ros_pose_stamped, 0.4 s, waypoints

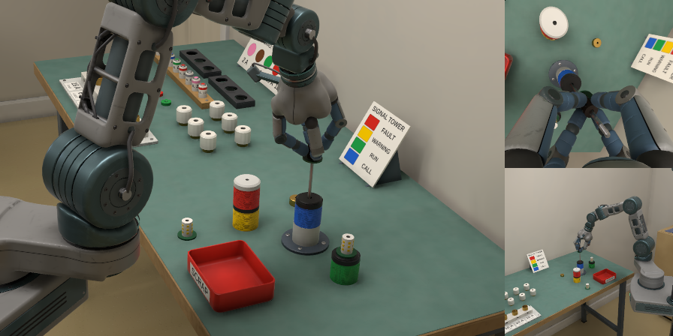R 559 -281 204, 38 -6 -92, 55 -79 28, 16, tips 0 -17 157, 18 0 156, 0 18 157, -18 0 158. Base. Camera -675 -787 852, 79 40 -47, 47 -88 5
pose: {position: {x: 0.5587, y: -0.2805, z: 0.2045}, orientation: {x: 0.930, y: 0.311, z: 0.176, w: 0.091}}
gripper: {position: 0.0160}
thumb: {thumb_x: 0.0000, thumb_y: -0.0174, thumb_z: 0.1571}
index: {index_x: 0.0176, index_y: 0.0000, index_z: 0.1564}
middle: {middle_x: 0.0000, middle_y: 0.0176, middle_z: 0.1570}
ring: {ring_x: -0.0178, ring_y: 0.0000, ring_z: 0.1575}
base: {forward: 0.0000, left: 0.0000, turn_left: 0.000}

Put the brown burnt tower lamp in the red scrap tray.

pose: {position: {x: 0.5590, y: -0.2809, z: 0.2854}, orientation: {x: 0.944, y: 0.317, z: 0.077, w: 0.042}}
gripper: {position: 0.0007}
thumb: {thumb_x: 0.0000, thumb_y: -0.0125, thumb_z: 0.1548}
index: {index_x: 0.0132, index_y: 0.0000, index_z: 0.1551}
middle: {middle_x: 0.0000, middle_y: 0.0115, middle_z: 0.1542}
ring: {ring_x: -0.0106, ring_y: 0.0000, ring_z: 0.1542}
base: {forward: -0.0001, left: 0.0000, turn_left: 0.000}
